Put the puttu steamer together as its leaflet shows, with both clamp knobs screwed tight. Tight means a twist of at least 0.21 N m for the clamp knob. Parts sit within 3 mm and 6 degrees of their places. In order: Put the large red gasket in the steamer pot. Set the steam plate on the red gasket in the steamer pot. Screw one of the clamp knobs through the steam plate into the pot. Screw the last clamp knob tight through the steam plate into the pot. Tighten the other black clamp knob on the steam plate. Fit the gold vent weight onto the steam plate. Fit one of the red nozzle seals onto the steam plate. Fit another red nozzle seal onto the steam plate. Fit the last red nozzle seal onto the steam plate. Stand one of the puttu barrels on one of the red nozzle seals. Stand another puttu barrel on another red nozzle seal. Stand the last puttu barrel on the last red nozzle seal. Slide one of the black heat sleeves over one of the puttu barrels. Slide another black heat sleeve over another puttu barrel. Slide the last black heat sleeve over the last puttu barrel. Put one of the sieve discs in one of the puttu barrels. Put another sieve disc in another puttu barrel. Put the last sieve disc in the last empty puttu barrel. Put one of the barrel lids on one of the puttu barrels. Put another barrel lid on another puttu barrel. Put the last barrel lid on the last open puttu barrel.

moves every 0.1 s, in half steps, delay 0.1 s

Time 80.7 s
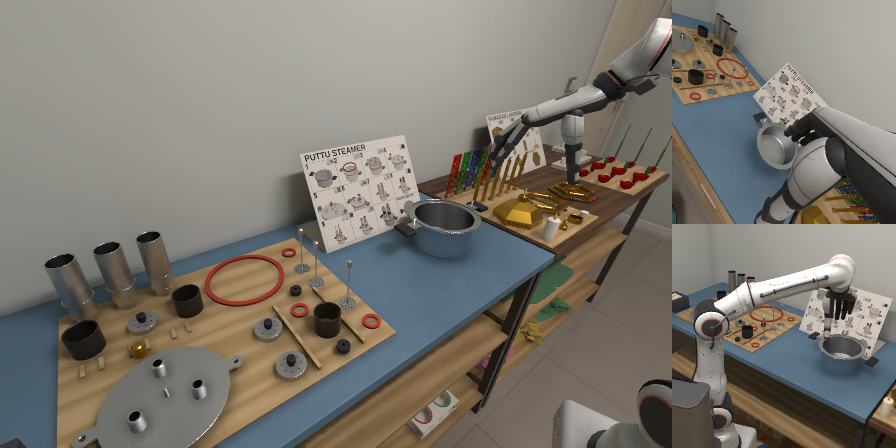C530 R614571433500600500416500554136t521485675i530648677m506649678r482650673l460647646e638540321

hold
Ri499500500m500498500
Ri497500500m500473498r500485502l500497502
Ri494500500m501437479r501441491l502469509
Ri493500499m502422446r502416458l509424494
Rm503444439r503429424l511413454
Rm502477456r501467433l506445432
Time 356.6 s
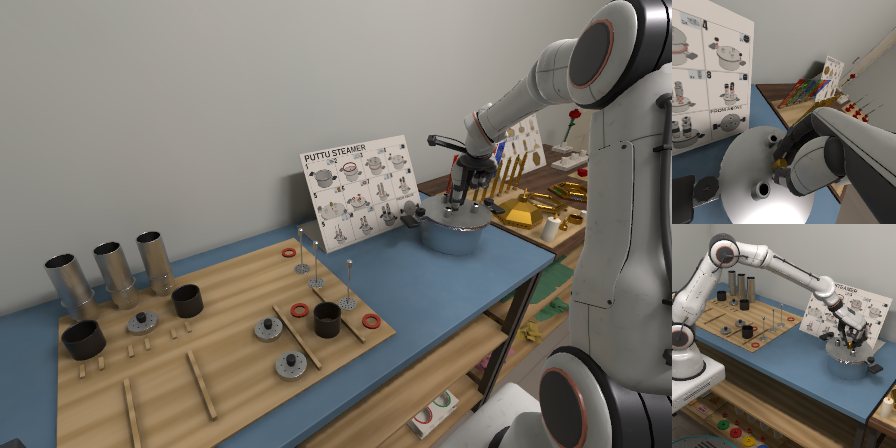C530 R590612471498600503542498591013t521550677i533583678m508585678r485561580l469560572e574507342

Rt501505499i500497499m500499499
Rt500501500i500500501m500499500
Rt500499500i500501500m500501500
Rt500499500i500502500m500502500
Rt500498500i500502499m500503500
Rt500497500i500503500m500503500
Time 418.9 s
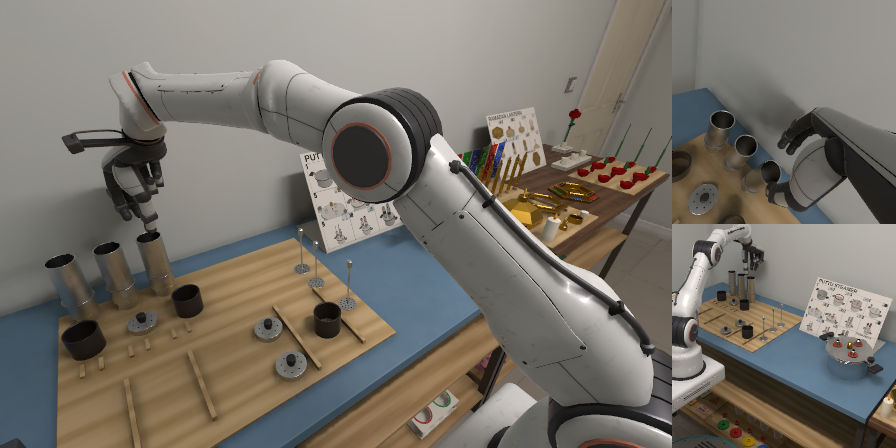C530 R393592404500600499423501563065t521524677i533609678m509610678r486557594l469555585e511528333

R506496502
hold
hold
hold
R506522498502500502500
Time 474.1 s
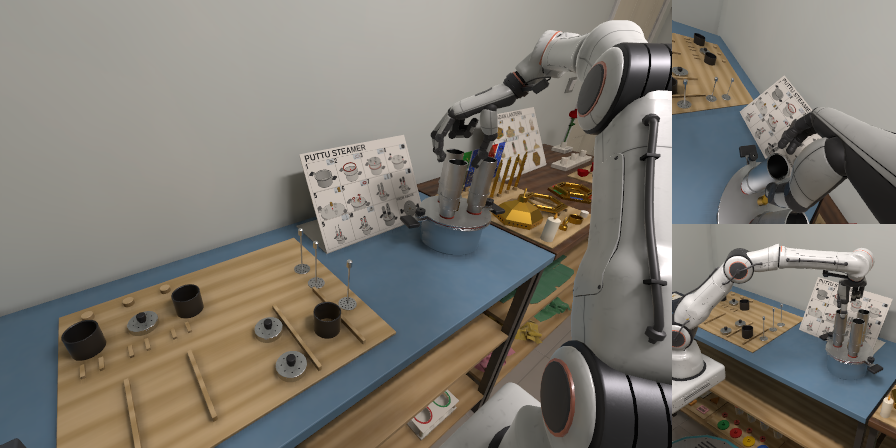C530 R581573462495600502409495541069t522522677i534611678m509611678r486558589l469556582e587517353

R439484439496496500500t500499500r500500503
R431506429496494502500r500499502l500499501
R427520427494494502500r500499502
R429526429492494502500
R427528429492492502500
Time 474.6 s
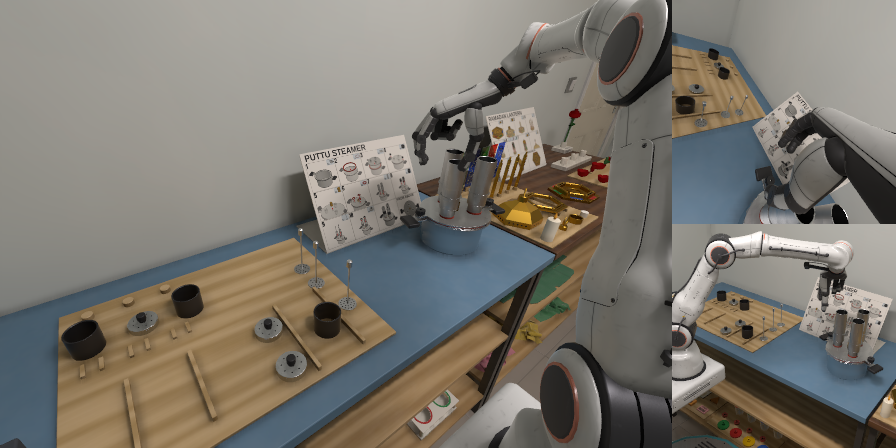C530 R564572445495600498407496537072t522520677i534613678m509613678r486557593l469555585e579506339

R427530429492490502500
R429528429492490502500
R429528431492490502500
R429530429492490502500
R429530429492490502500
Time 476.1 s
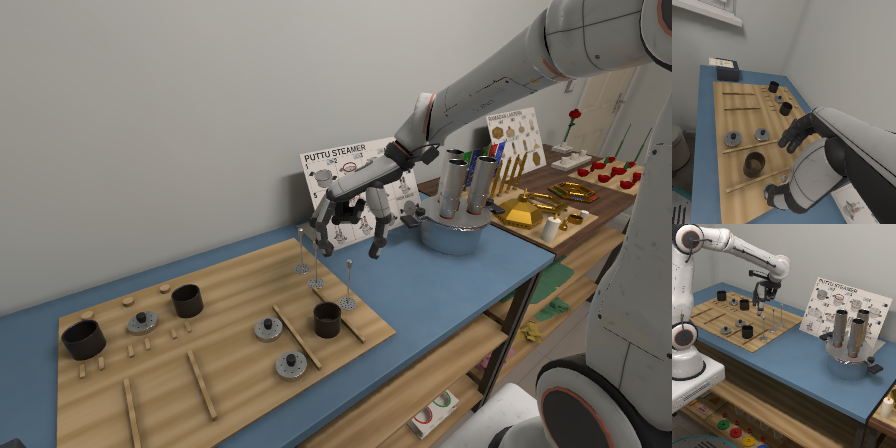C530 R505601387498597477401500511072t522520677i534613678m509613678r486557594l469555585e566496312

R453560453496496502500
R468564466498496502500
R482558482498498502500
R492550492
R500536498500500502500
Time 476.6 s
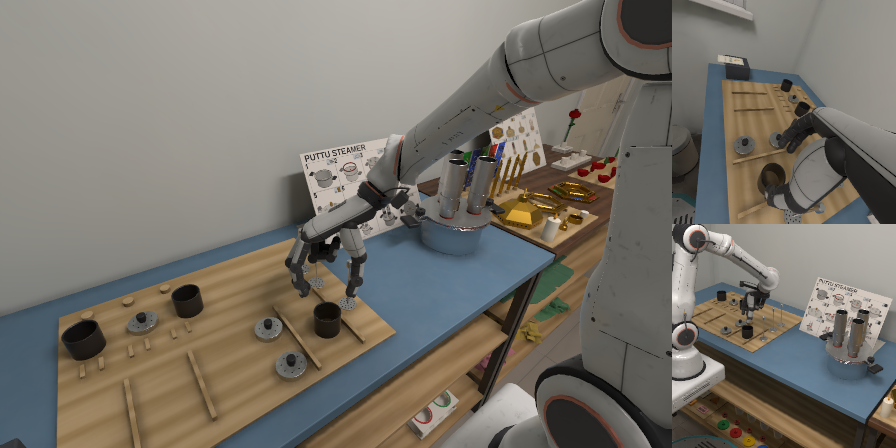C530 R495617377499596474400501508072t522520677i534613678m509613678r486557594l469555585e562497316

R502516500
hold
hold
hold
hold
hold
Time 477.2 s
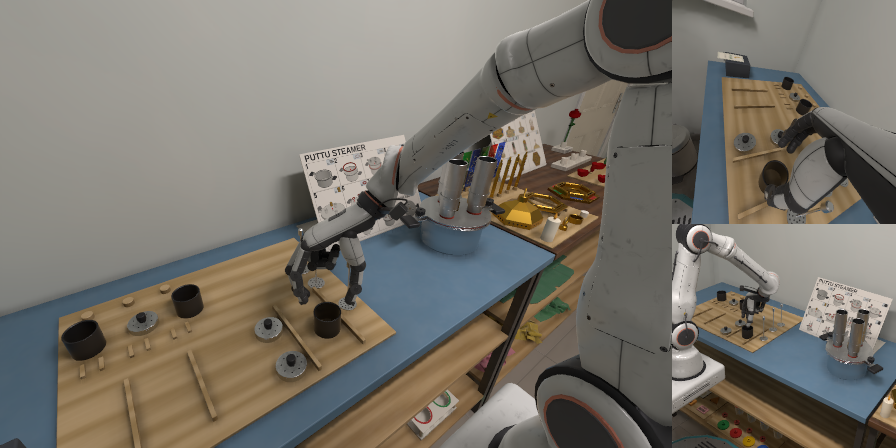C530 R495620377498596474400500508072t522520677i534613678m509613678r486557594l469555585e561498319

R502500502
hold
hold
hold
R504518500
R506540502
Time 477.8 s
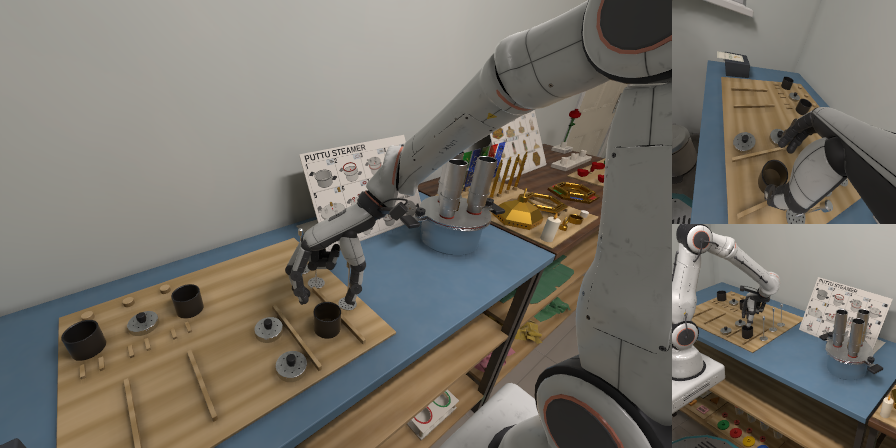C530 R495621377498597474400500508072t522520677i534613678m509613678r486557594l469555585e560498320

R504546502
R502540500500500502500
R502532498
R502524498
hold
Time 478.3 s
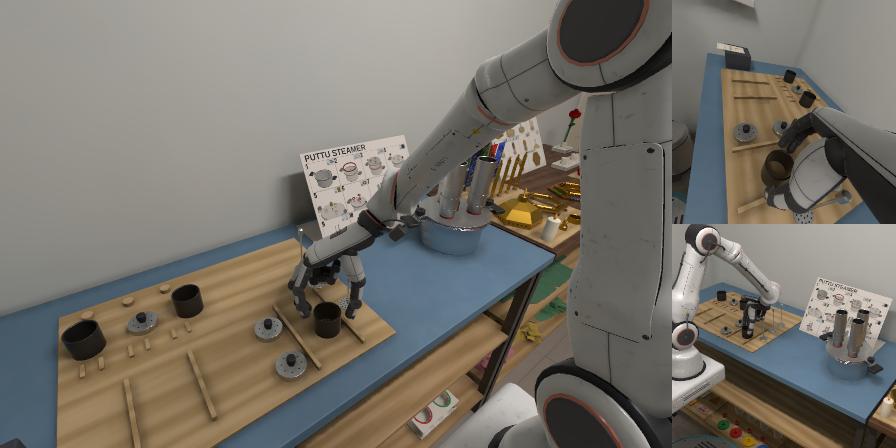C530 R496632378498596473400500508072t522520677i534613678m509613678r486557594l469555585e558501326

R500502498
hold
Rt500503500i500497500m500497500
Rt500505500i500495500m500495500
Rt500505500
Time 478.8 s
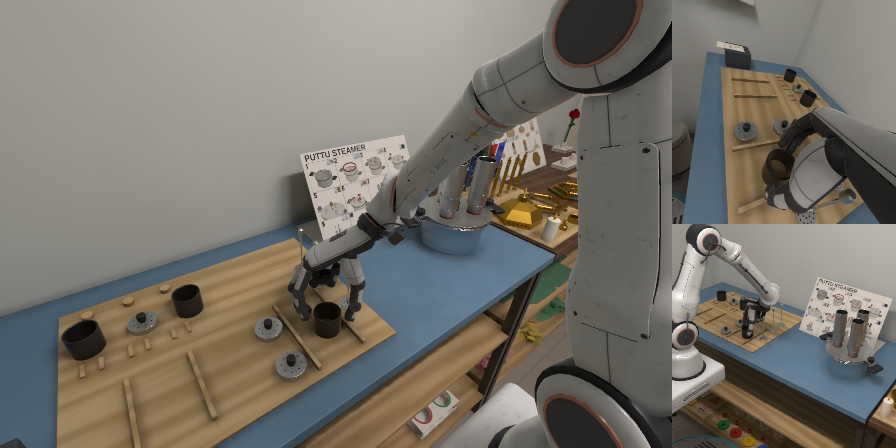C530 R496633378498596473400500508070t522521677i534612678m509612678r486557594l469555585e558501327

Rt500504500i500495500m500495500
Rt500504500i500496500m500495500
Rt500504500i500496500m500495500
Rt500504500i500496500m500495500
Rt499504500i500496500m500495500
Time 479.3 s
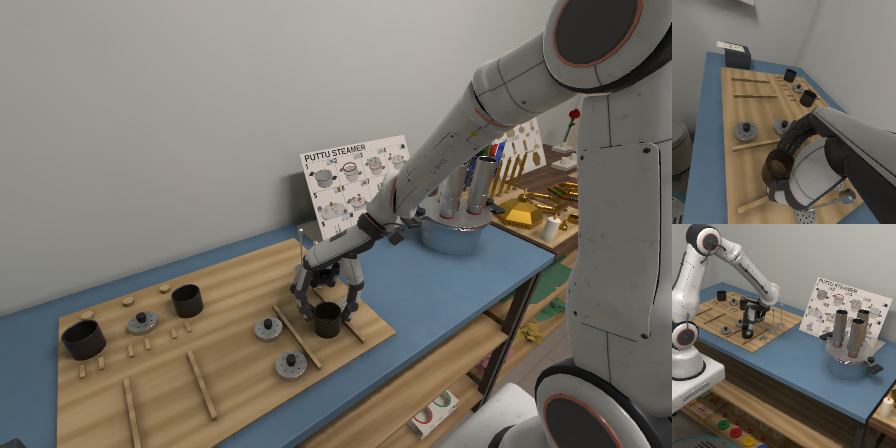C530 R496633378498596474400500508055t522528677i534604678m509604678r486557594l469555585e558501327

Rt499499500i500496500m500501500
Rt500503500i500499500m500499500
Rt500507499i500499500m500498499r500500497l501501497
Rt501512498i499497499m500495498r500500496l501501496
R502496500m500496499r500500496
R502482498i499494499m500494499r500500496l501501496
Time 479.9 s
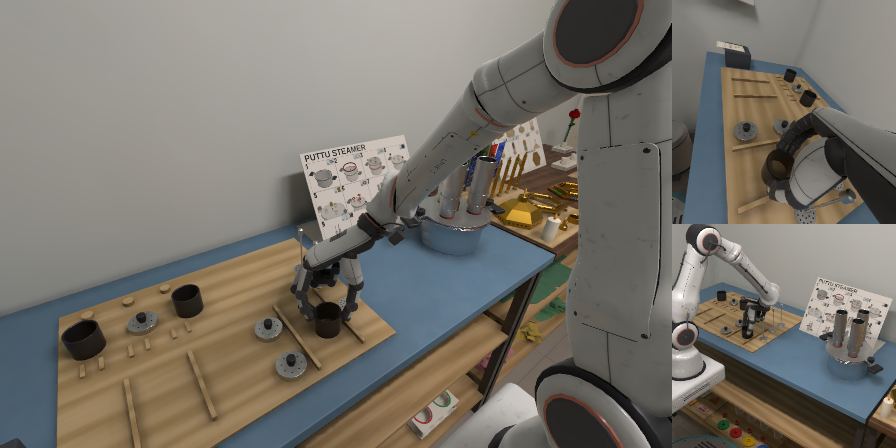C530 R496633378498596474400500508053t522529677i534603678m509603678r486557591l470556582e558501327

R502466498r500500496
R502454498r500501496l501501497
R502452500r500501496l500501497
R500468500
Rt501511499r499501496l500501497
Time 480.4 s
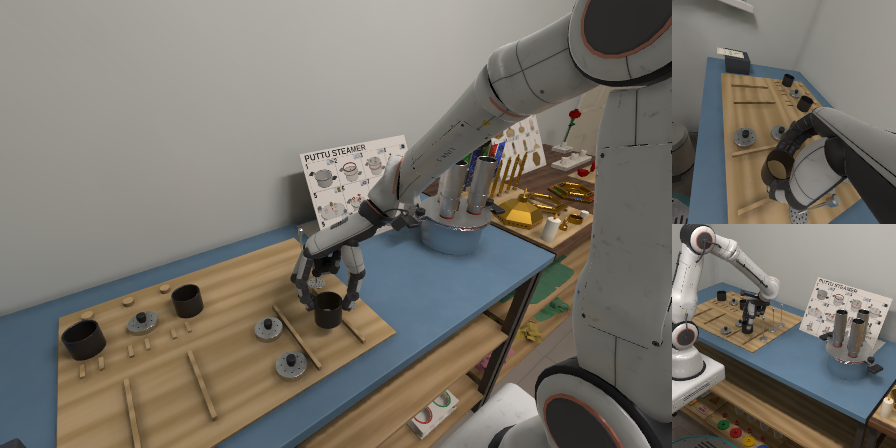C530 R496624378498597474400500508052t522529676i533603678m509602678r486558585l470557577e560499322

hold
Ri500495499r499501497l500501497
R502494498
R502470498r500502498l500501498
R502442500
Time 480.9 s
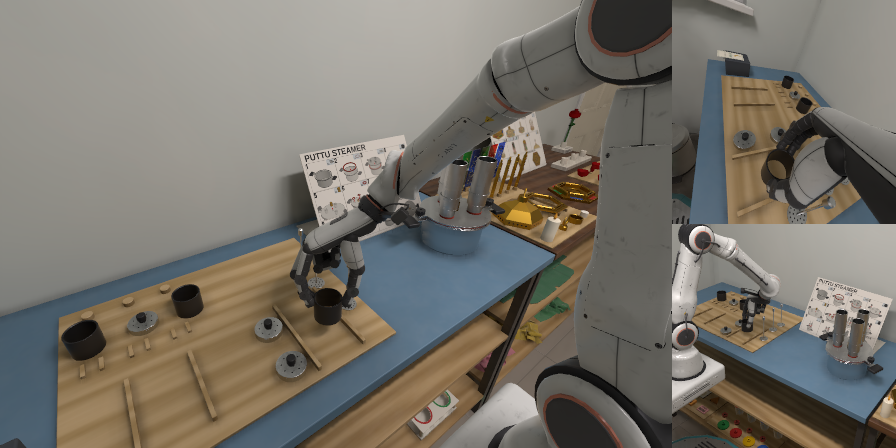C530 R496622378498596474400500508052t522529677i534603678m509602678r486559581l469559573e560499321

R504418504500504500500
R508408508500508500500
R520406520500512500500
R530410534498516500500
R541420548498518500500
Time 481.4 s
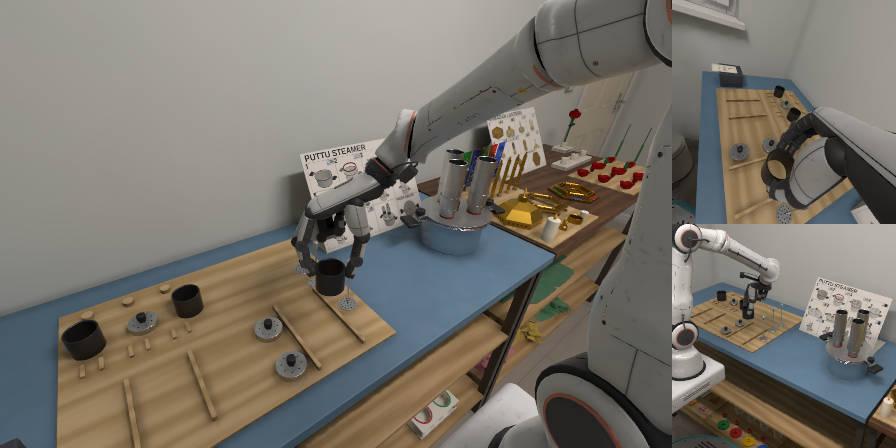C530 R498602380496597475401499513052t522529677i534603678m509602678r486560580l469560572e565496309

R549430557498520498500
R555442563498522498500
R561450567500524498500
R563458569500524498500
R563464571500526498500
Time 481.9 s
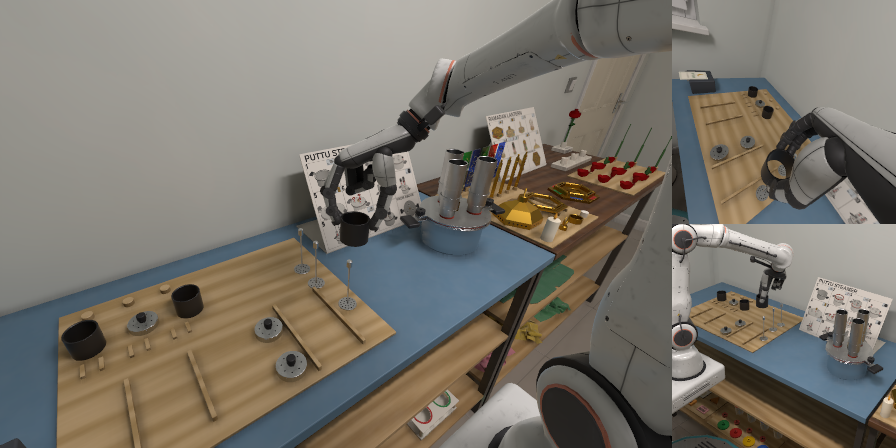C530 R511583396491597476406499533052t522529677i534603678m509602678r486560580l469560572e568495307

R565468575500528498500
R567472573500528498500
R567476573502528498500
R567476575502528498500
R567474575502528498500
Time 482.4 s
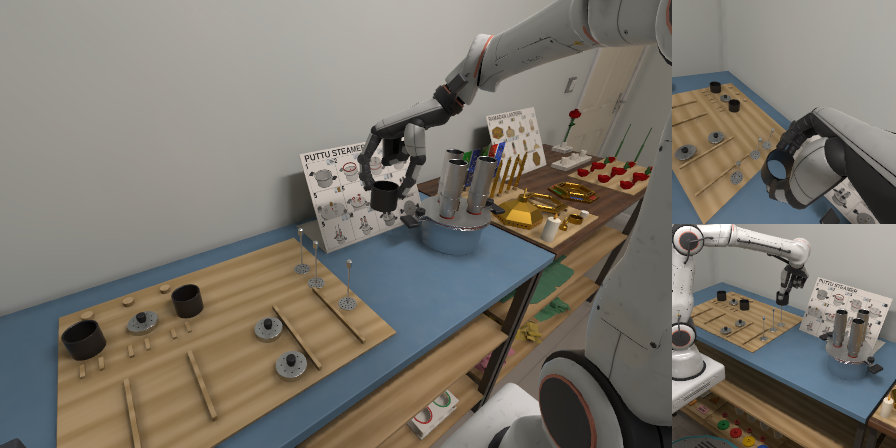C530 R528575416485596478417500556052t522529677i534603678m509602678r486560580l469560572e570496314

R567474575502530498500
R567474573502530498500
R567476573502530498500
R567476573502530498500
R565474573502528498500
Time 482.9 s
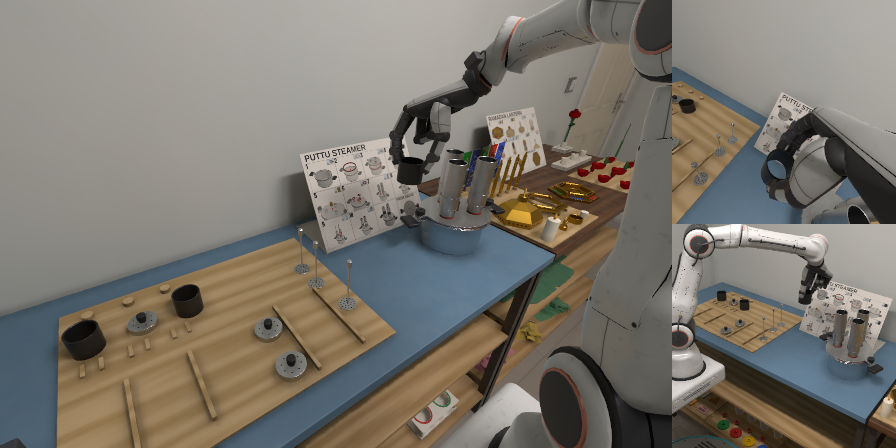C530 R546568437480596482436501577052t522529677i534603678m509602678r486560580l469560572e573499323

R565474573502528498500
R565474575502526498500
R567474575502526498500
R565474573502526500500
R565476571504524500500
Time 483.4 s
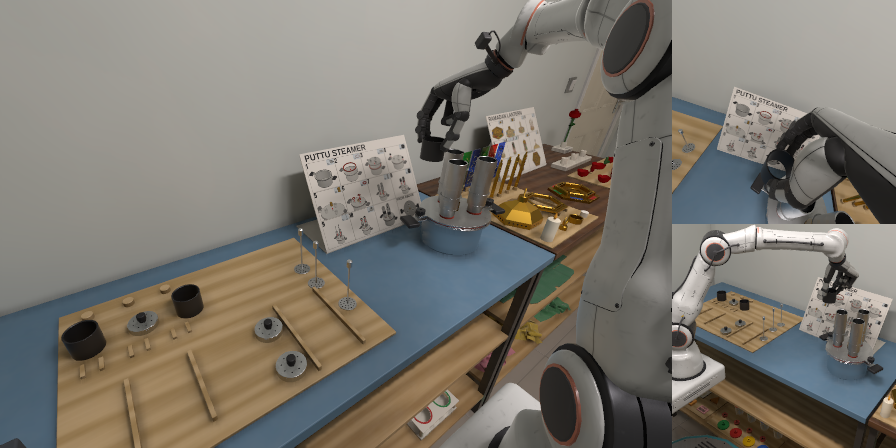C530 R563561458477597487457502590052t522529677i534603678m509602678r486560580l469560572e577505337

R565476573504522498500
R563478573502520498500
R561486571502518498500
R555502561502514498500
R543520547502510500500
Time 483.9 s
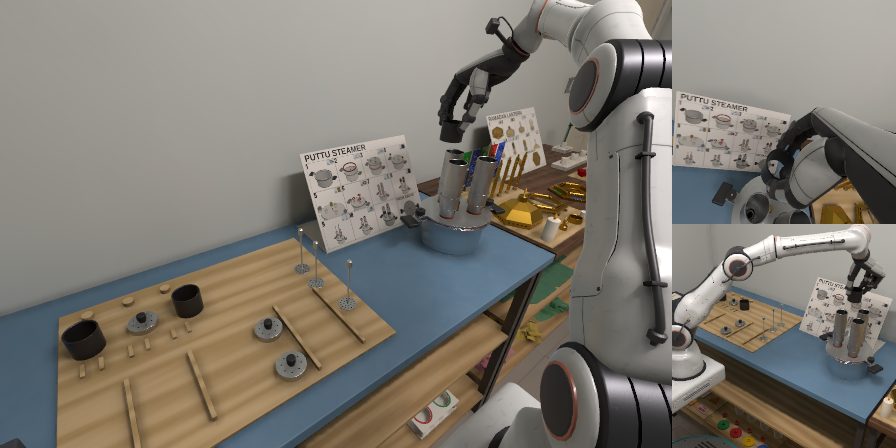C530 R581555478476597492476502597052t522529677i534603678m509602678r486560580l469560572e585518355

R524532528502508500500
R508536510
R498522500
hold
R500498498
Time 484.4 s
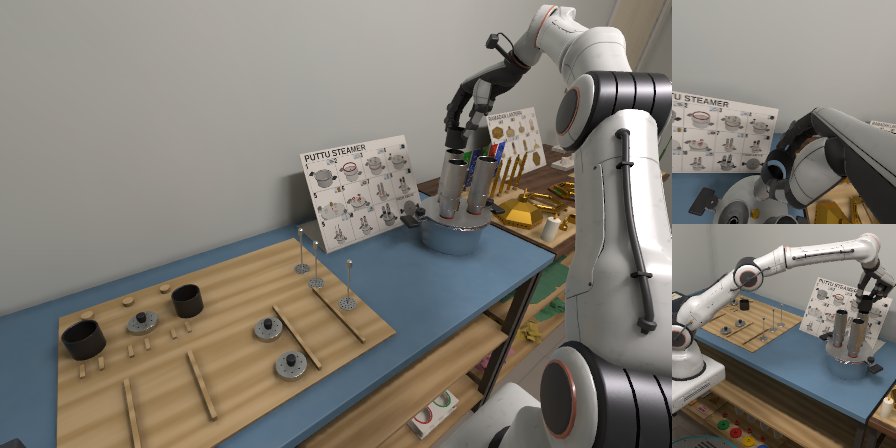C530 R587562486475597494481502598052t522529677i534603678m509602678r486560580l469560572e587525361

hold
hold
hold
R498496494
hold
hold
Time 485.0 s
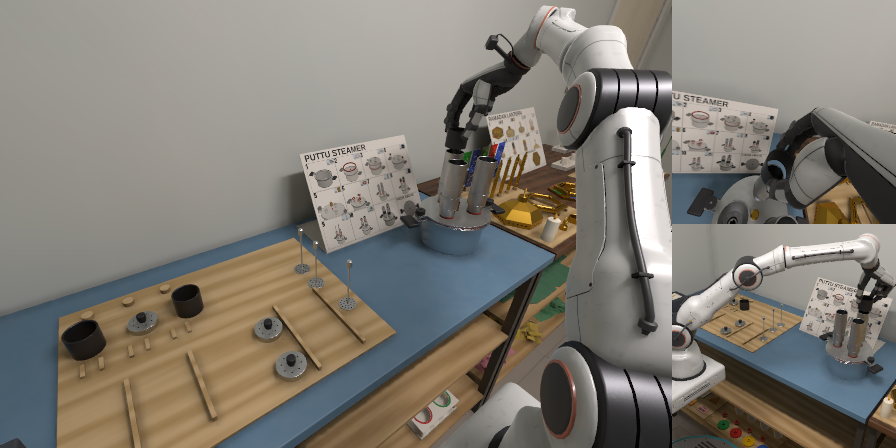C530 R587562486476597494481501598052t522529677i534603678m509602678r486560580l469560572e587524360

hold
R500508496
R502516496
R502516496
R500516496
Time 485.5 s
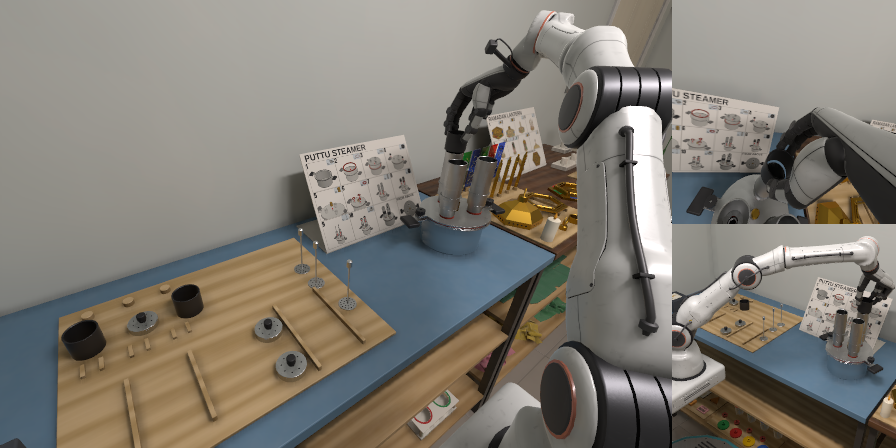C530 R587565486476597494481502598052t522529677i534603678m509602678r486560580l469560572e587524360

R498528496
R498546496
R500564496
R500572496
R498564496
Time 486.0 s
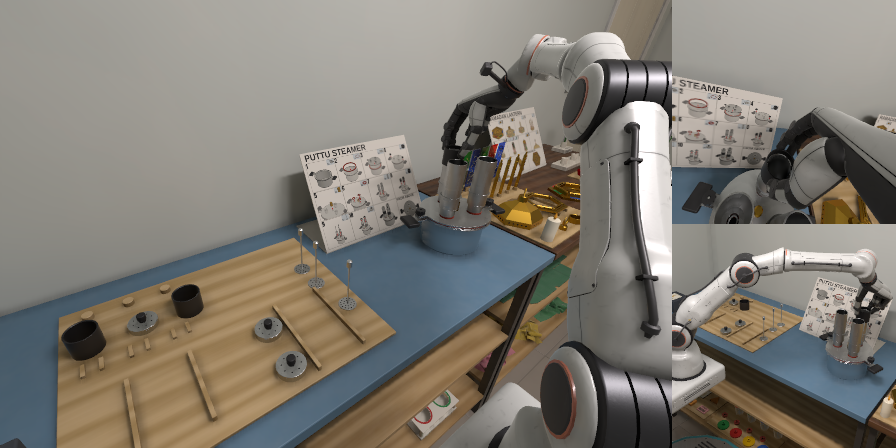C530 R587578485476597494481502598052t522529677i534603678m509602678r486560580l469560572e587522358

R498552496
R500536498
R500524498
R500510496
hold
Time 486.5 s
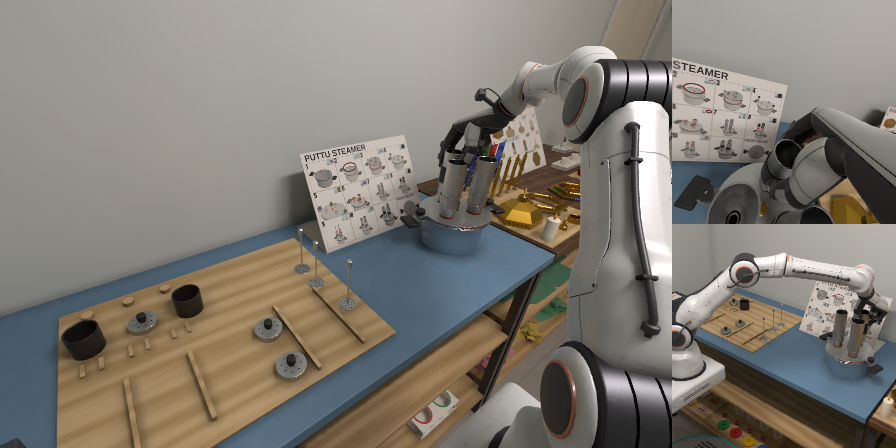C530 R587590485476597494481502598052t522529677i534603678m509602678r486560580l469560572e587522358

hold
hold
Rt501508499i499497500m500496499
Rt500503500i500499500m500499500
Rt500499500i500501500m500501500
Rt500499500i500501500m500501500
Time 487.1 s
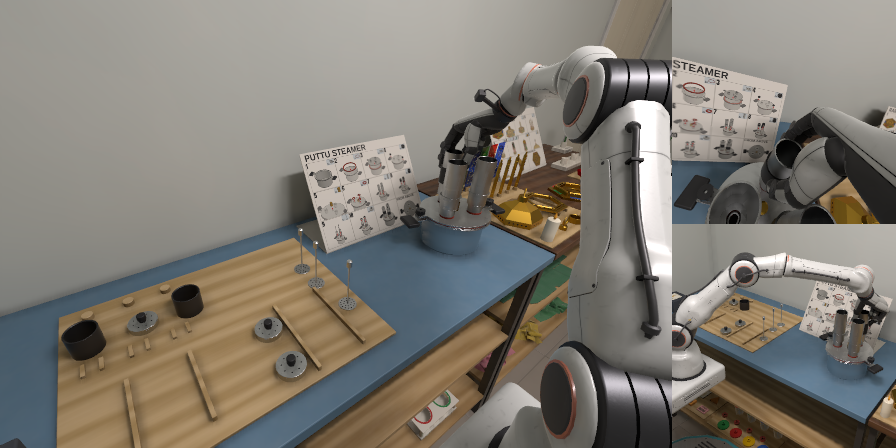C530 R587590485476597494481501598054t522528677i534603678m509603678r486560580l469560572e586521357

Rt500498500i500502500m500502500
Rt500498500i500502500m500503500
Rt500495500i500506500m500506500r500499502l500499502
Ri500504500r500496504
Ri500503500r500498508l501497507
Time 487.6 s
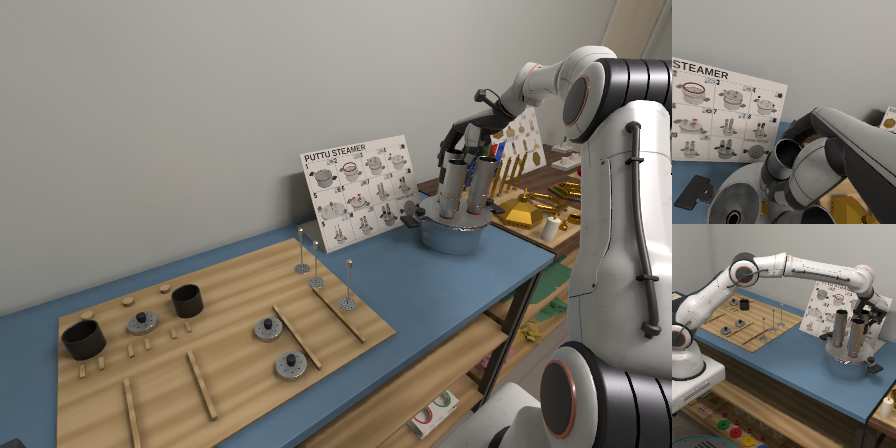C530 R587590485476597494481501598063t522524677i534608678m509608678r486560581l469559573e586521357

Rt500499500r500499506l501499504
R498492498r500500504l501498507
R498468498r500500503l501499506
R500438496t500499500i500502500m500502500r500500503
R500412496t500498500i500504500m500503500r500500503
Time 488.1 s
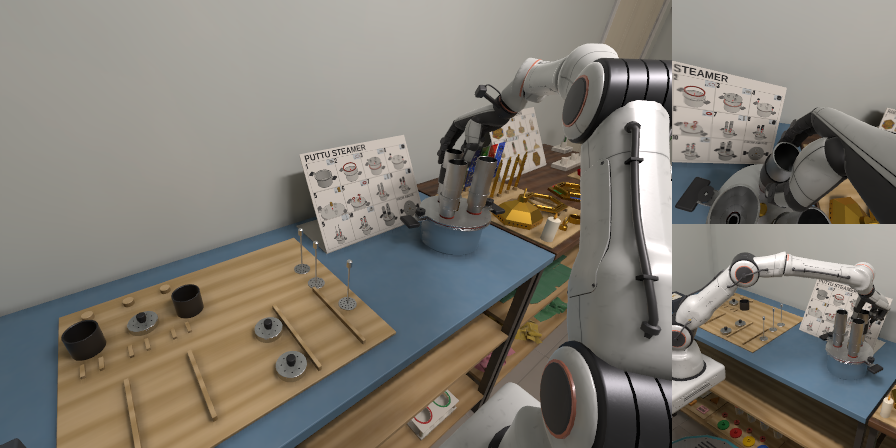C530 R587586486476597494481501598066t522522677i534610678m509610678r486557589l470556582e586521357

R494404494r500500503l500500501
R466426478r500500503
R436452461
R417484451l501500501
R411506447500500500500
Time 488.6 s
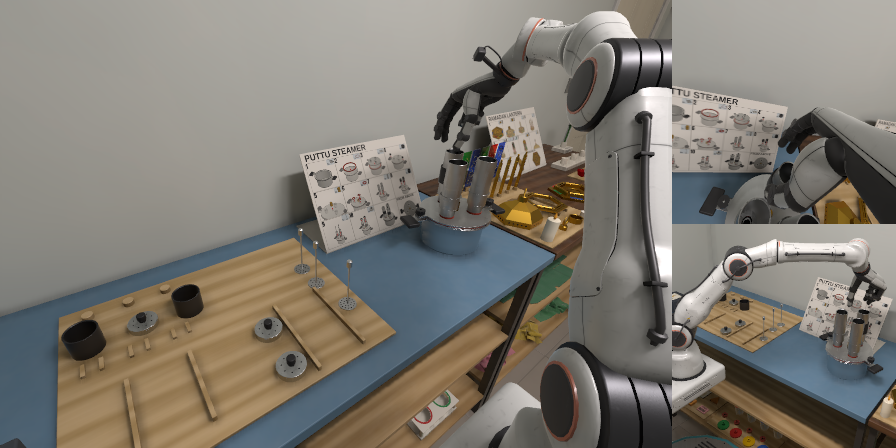C530 R577567480476597495482501598071t522520677i534613678m509613678r486557593l469556584e583516353

R409520445500502500500
R409520447
R409520447
R411522447
R411522447
